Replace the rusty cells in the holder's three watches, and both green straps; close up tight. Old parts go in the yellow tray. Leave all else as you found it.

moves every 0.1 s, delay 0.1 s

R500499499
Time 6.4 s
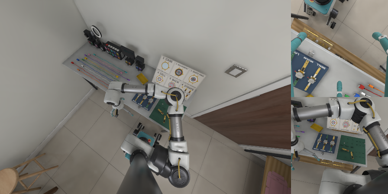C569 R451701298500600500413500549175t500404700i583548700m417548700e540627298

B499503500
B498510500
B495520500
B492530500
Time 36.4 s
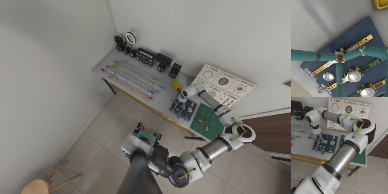C568 R579734322500600500599500486016t500486667i513507667m488507667e623636250

R499503500
hold
Rt500504500i496498500m504498500
Rt500504501
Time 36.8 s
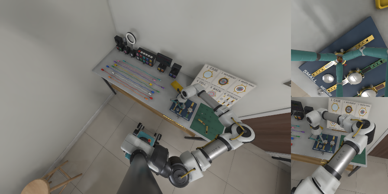C568 R579734323500600500599500486014t500487667i512507667m488507667e623637250

Rt500504501i496498500m504497500
R499500499t500501500i498499499m502499499
Rt500503498i496498497m504497497
Rm505497497
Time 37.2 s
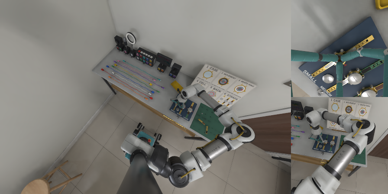C568 R579735323500600500599500486006t500491666i508505666m492505667e623637250

R499499499t500504498i495497498m506496497
R499496499t500504499i494496498m506497497
R499493499t500504498i493496497m507496496e501495497
R499490499t500505497i492496495
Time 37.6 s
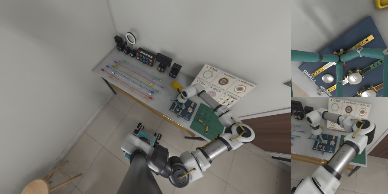C568 R579734322500600500599500486005t500491666i508505667m492504667e623636249

R498487500t500506496m508495495
R498485500
R498487500t500506497
R499491499i493495495m508496496
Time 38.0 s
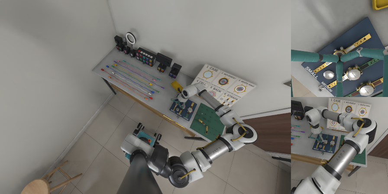C568 R579730322500600500599500486005t500491666i508505667m492504667e623634249

Rt500505497
Rm507496496
hold
hold
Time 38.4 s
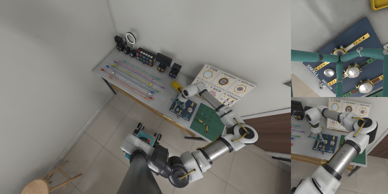C568 R579729322500600500599500486005t500491666i508504667m492504667e623633249

R500498506500506500500
R502498513500511500500
R505499521500515500500
R507499528500517500500
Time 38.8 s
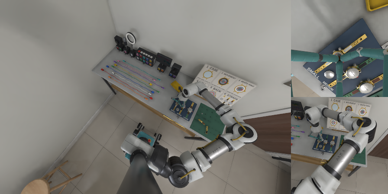C568 R580729327500600500597500474005t500491666i508504667m492504667e622634251

R509499536501517500500
R511499544501517499500
R513499551501517499500
R515499556501517499500e474508538
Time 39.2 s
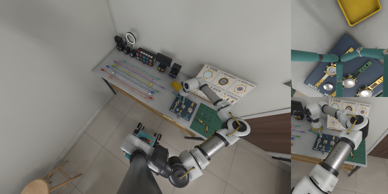C568 R584729342500600500589500455005t500491666i508504667m492504667e617636259

R515500555501517500500
R514501551501516500500
R512503543501516500500t500506497i492495495m507495496
R509506535501517499500t500507496i491495494m508495495
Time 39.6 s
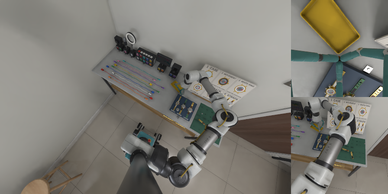C569 R589730358499600500579500439005t500491666i508504667m492504667e608639271

R506509524501517499500t500506496i492495494m507495496
R503511515501516499500t500505497i493496495m506496497
R502509507501511499500
hold
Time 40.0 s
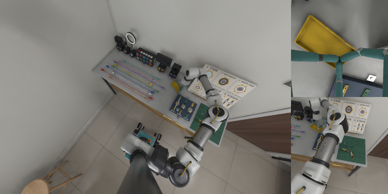C569 R591734364500600500568500427005t500491666i507504666m492504667e603643276

hold
R499499499500501500500
hold
hold
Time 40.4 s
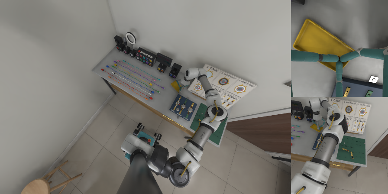C569 R591734364500600500567500426005t500491666i507504666m492504667e603643276

hold
R496500498500499500500
R495502496500498500500
R495505496
R497507497
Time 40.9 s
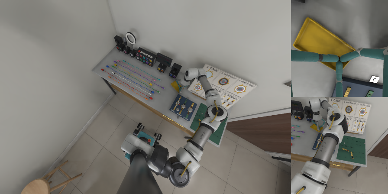C569 R590735363500600500568500427005t500491666i507504666m492504667e603643276

R498508499500499500500
R498507500
R498505500
Rt500504498i495497498m506497497
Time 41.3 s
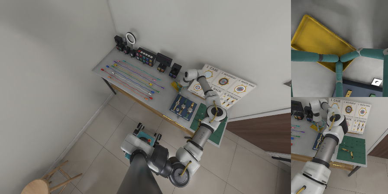C569 R590738363500600500569500427005t500491666i507504666m492504667e603645276

R499501499t500501499i498499499m502499499
Rt500499500i501500500m499500500
R499499499t500498500i501501500m499501500
Rt500498500i502501500m498501500
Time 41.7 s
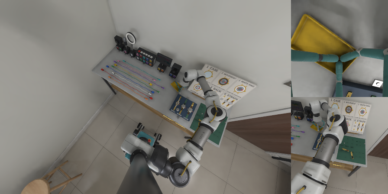C569 R590738363500600500569500427006t500490666i508505666m491504667e603645276

Rt500497500i504502500m496503500
Rt500497501i504502501
hold
hold
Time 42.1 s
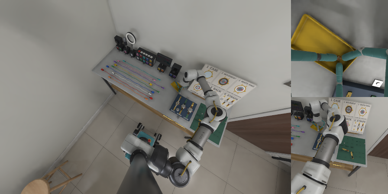C569 R590738363500600500569500427015t500486667i512507667m487507668e603645276

hold
R500493498500496500500t500499500
R502488494500492500500
R508486487500488500500
R514488478500486499500
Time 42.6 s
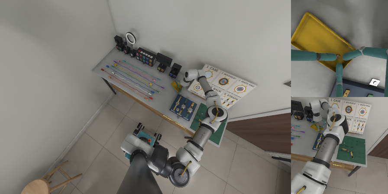C569 R592735360500600500575500434016t500486667i512507667m487507668e605643274

R521492468500485499500
R526495460500485500500
R531496453500485500500e534493457
R535498447500485500500e534493453
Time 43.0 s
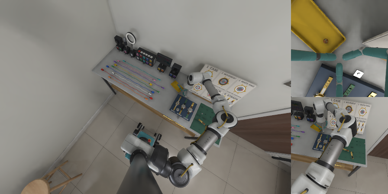C569 R599734350500600501584500446016t500486667i512507667m487507668e615641263

R538499443499485500500
R540498441499484500500
R540499440499484500500
R540499440499484500500
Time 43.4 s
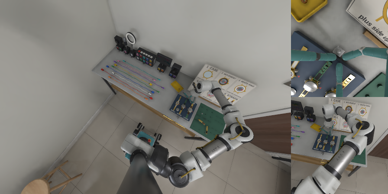C568 R613734331500600501593500462016t500486667i512507667m487507668e626639244

R540499441499485500500
R538498442499485500500
R535499447499485500500
R531498452499485500500e509501454
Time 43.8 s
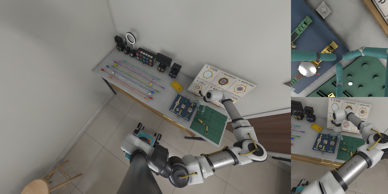C568 R626734312500600501598500480016t500486667i512507667m487507668e632640224

R526499460500485500500
R522498467500485500500
R516499474500484500500
R512499481499485500500
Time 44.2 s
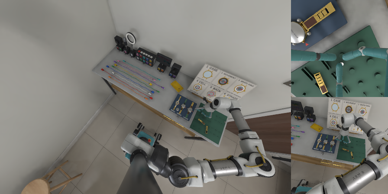C568 R635734299500600501600500500016t500486667i512507667m487507668e634641212

R507499489
R503498495499495499500
R500498498
hold
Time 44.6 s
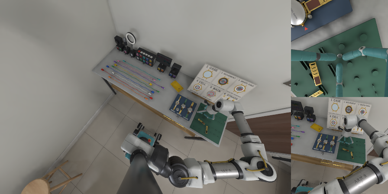C568 R636734297500600500600500506016t500486667i512507667m487507668e634641210

R498499499500500500500
hold
R499500500
R500503500
R500507500500499500500
